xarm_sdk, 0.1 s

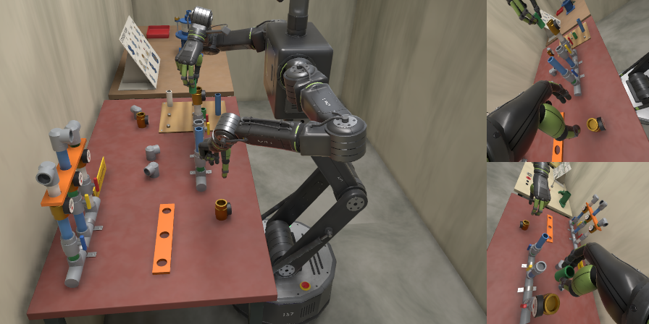R 360 -49 1094, 2 4 -100, 47 88 4, 18, tips 15 32 124, 24 64 125, 6 65 125, -10 43 56, -22 42 51. L 288 295 968, -1 -1 -100, -36 93 -1, 57, tips 15 -11 124, 23 -83 126, 6 -83 125, -10 -40 66, -21 -39 59. Base. Camera 331 1327 1702, -9 -82 -57, -100 10 2
right.set_servo_cartesian([360.3, -48.6, 1093.6, 177.7, -0.2, 152.1])
right.set_gripper_position(157)
right.move_thumb(15.2, 31.5, 123.6)
right.move_index(24.1, 63.7, 125.1)
right.move_middle(5.7, 64.9, 124.8)
right.move_ring(-10.4, 43.2, 55.9)
right.move_little(-22.0, 41.9, 50.9)
left.set_servo_cartesian([287.6, 295.1, 968.5, -179.6, -0.5, -159.0])
left.set_gripper_position(503)
left.move_thumb(15.2, -10.9, 124.4)
left.move_index(23.4, -82.6, 125.5)
left.move_middle(6.1, -82.8, 124.9)
left.move_ring(-10.0, -40.3, 65.8)
left.move_little(-21.2, -38.9, 59.2)
base.move(0.0, 0.0, 0.0)

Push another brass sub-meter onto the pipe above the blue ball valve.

right.set_servo_cartesian([353.2, -6.0, 1063.6, 177.1, -0.4, 153.1])
right.set_gripper_position(22)
right.move_thumb(17.1, 50.6, 116.7)
right.move_index(22.5, 53.1, 121.9)
right.move_middle(5.6, 54.9, 120.8)
right.move_ring(-10.5, 43.5, 55.7)
right.move_little(-21.4, 41.4, 51.4)
left.set_servo_cartesian([285.8, 306.4, 917.2, -179.6, -0.6, -166.0])
left.set_gripper_position(504)
left.move_thumb(15.3, -10.6, 124.4)
left.move_index(23.4, -82.8, 125.5)
left.move_middle(6.0, -83.0, 125.0)
left.move_ring(-10.0, -40.3, 65.5)
left.move_little(-20.9, -38.9, 59.1)
base.move(-0.2, 0.0, 0.0)
